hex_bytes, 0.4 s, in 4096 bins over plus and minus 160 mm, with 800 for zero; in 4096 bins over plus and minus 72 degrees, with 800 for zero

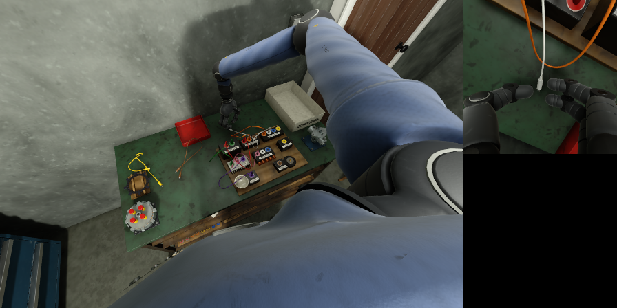R -5 865 754, 11 99 -11, -66 -1 -75, 22, tips 0 -23 158, 15 22 160, -15 21 160. Base. Head -24 58. Camera 1743, 0 85 52, 100 0 0

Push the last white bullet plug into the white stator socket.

8698129E97E98FE87BDB98008008008008008008008008008007FF7FE800800
